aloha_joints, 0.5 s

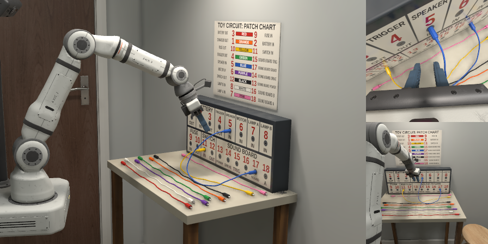R joints -13 21 94 -13 37 24, 685 111 175, 49 -2 -87, -5 -100 0, 26. Torso joints 359. Base. Camera 327 -1771 592, 14 97 -20, 99 -14 1
[-0.223, 0.359, 1.643, -0.220, 0.651, 0.416, 0.24, 0.359, 0.000, 0.000, 0.000]

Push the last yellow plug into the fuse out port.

[-0.074, 0.402, 1.581, -0.342, 0.719, 0.666, 0.24, 0.359, 0.000, 0.000, 0.000]
